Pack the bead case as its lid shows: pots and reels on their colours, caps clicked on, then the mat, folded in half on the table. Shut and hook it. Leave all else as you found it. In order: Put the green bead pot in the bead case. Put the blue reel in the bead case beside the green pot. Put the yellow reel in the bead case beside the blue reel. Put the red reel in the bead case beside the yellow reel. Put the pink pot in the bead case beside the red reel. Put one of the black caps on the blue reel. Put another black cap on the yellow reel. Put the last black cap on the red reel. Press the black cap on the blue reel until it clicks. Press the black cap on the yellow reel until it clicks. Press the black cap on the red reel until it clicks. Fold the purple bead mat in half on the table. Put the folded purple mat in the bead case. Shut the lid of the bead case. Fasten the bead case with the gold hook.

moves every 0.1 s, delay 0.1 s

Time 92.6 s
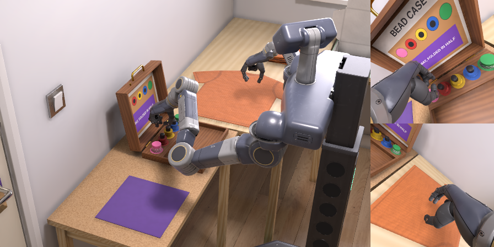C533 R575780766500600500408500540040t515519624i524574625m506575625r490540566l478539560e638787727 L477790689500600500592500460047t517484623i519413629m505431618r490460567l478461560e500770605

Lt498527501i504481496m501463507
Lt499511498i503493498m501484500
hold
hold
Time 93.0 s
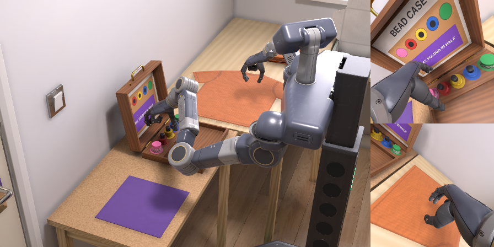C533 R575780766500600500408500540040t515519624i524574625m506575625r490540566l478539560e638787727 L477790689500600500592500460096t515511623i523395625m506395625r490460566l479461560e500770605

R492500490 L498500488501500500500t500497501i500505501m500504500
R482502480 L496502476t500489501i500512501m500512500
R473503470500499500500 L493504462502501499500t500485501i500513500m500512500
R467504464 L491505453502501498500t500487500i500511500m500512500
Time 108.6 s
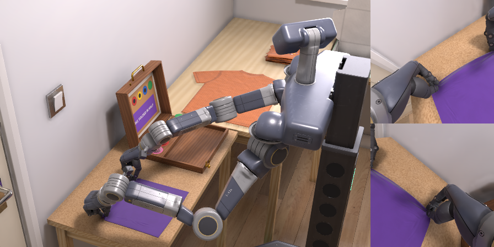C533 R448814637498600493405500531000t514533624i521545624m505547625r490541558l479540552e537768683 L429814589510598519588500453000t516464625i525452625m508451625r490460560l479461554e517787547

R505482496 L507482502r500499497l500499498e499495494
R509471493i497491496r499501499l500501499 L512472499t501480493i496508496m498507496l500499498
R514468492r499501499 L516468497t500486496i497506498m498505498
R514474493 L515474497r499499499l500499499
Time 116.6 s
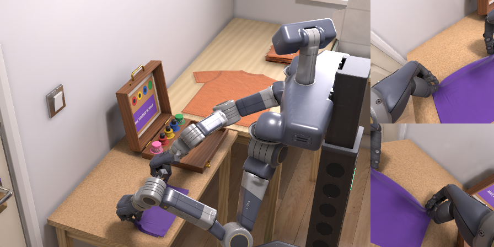C533 R477806624498600493404500529000t515534624i526546624m507548624r490541558l479541552e540774688 L458806578510598519589500454000t516464625i524450626m502453624r490459558l479459552e538798541

R501457503m498490495 L502457508r500499499l500499499e478481489
R496457509t502524491r500501499 L496457513l500499499e472477491
R489458517500501500500i494491496r499501499 L490458519500501500500r499499499e467473494
R486459523t502524491m497489494 L486459523r499499499
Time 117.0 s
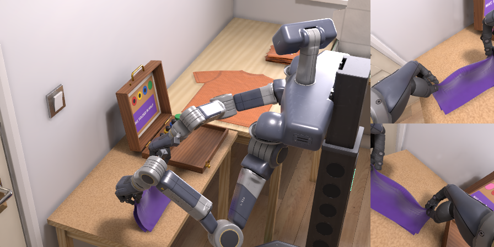C533 R476790626498600493404500529000t516535624i526546624m508548625r490542557l478542551e537768688 L457790582510598519589500454000t516464625i524450626m502453624r490458557l478458551e530791538

R485461524500501500500r500501499 L484461524500501500500
R486464523500501500500i497489495e495477508 L485464523
R489472518e496479507 L488472518r500499500
R493481513e498488504 L492481513
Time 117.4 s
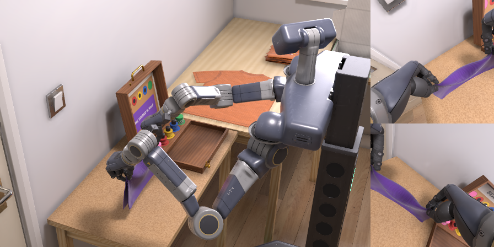C533 R468773637498600494405500531000t515535624i525546624m505547625r490543556l478542551e534756692 L449773593510598518588499453000t516464625i524450626m502453624r490457556l478458551e513776539

R497491507e499495501 L497490506
R500497502i494491496
hold
hold
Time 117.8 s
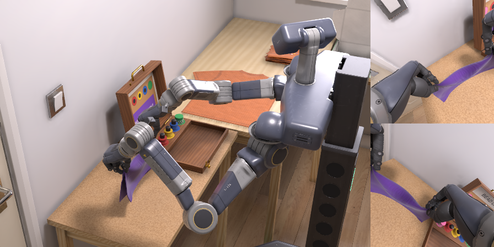C533 R467771639498600494405500531000t515535624i523547625m505547625r490543556l478542551e534754692 L448770594510598518588499453000t516464625i524450626m502453624r490457556l478458551e511774540

Ri497488495 L501499501
hold
R501499501 L501499501500501500500
hold
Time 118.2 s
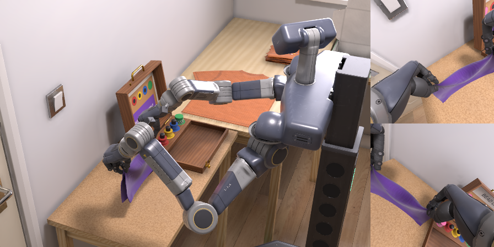C533 R467771639498600494405500531000t514535624i522548625m505547625r490543556l478542551e534755692 L448771594510598518588500453000t516464625i524450626m502453624r490457556l478458551e511774540

hold
hold
hold
hold
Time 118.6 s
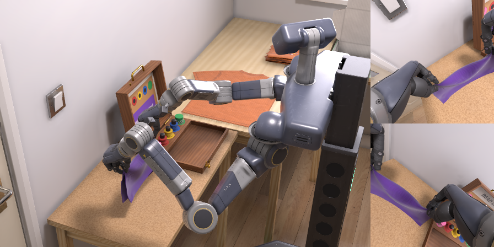C533 R467771639498600494405500531000t514535624i522548625m505547625r490543556l478542551e534755692 L448770594510598518588500452000t516464625i524450626m502453624r490457556l478458551e511774540

hold
hold
hold
hold
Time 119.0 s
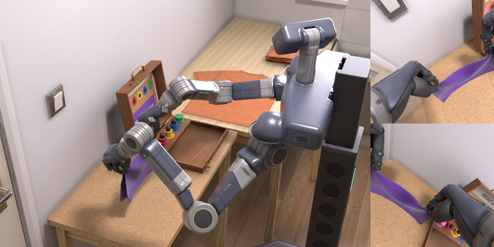C533 R467771639498600494405500531000t514535624i522548625m505547625r490543556l478542551e534755692 L448771594510598518588500452000t516464625i524450626m502453624r490457556l478458551e511774540

hold
hold
hold
hold
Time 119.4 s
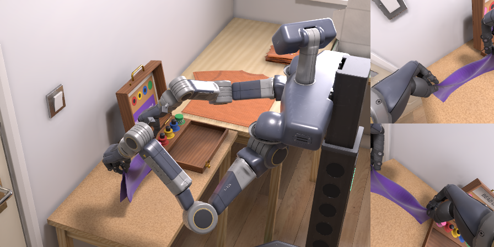C533 R467771639498600494405500531000t514535624i522548625m505547625r490543556l478542551e534755692 L448771594510598518588500452000t516464625i524450626m502453624r490457556l478458551e511774540

hold
hold
hold
B495498500
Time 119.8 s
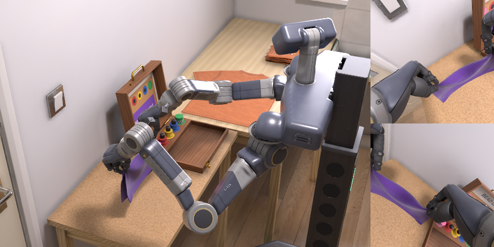C533 R467771639498600494405500531000t514535624i522548625m505547625r490543556l478542551e534755692 L448771594510598518588500452000t516464625i524450626m502453624r490457556l478458551e511774540

B483493500
B468486499
L507495500 B457481499
B451478499
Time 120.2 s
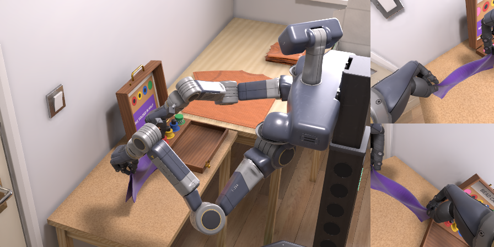C533 R480771639498600494405500531000t514535624i522548625m505547625r490543556l478542551e547755693 L461771595511598518588499452000t516464625i524450626m502453624r490457556l478458551e524774540

B451478500
B457481500
B468486499
B482492499
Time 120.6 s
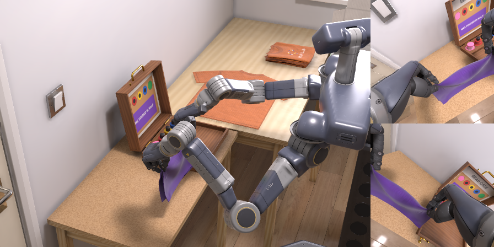C533 R502770639498600494405500531000t514535624i522548625m505547625r490543556l478542551e568755692 L482770595510598518588500452000t516464625i524450626m502453624r490457556l478458551e545774541

hold
hold
hold
hold
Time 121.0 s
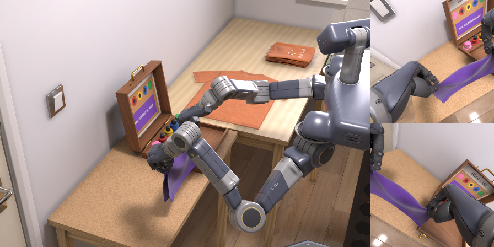C533 R501771640498600494405500531000t514535624i522548625m505547625r490543556l478542551e569755693 L482771595511598518588499452000t516464625i524450626m502453624r490457556l478458551e546774541

hold
hold
hold
hold
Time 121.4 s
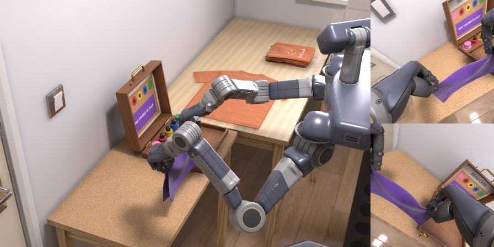C533 R503770640498600494405500531000t514535624i522548625m505547625r490543556l478542551e569755693 L483770595510598518588500452000t516464625i524450626m502453624r490457556l478458551e546774541

hold
hold
hold
hold
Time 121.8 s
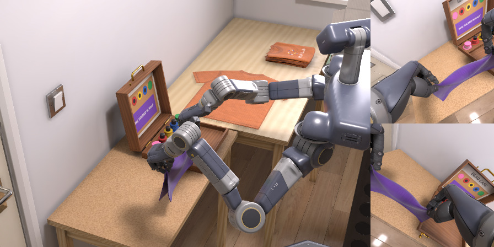C533 R502771640498600494405500531000t514535624i522548625m505547625r490543556l478542551e569755693 L483771595511598518588500452000t516464625i524450626m502453624r490457556l478458551e546774541

hold
hold
hold
hold
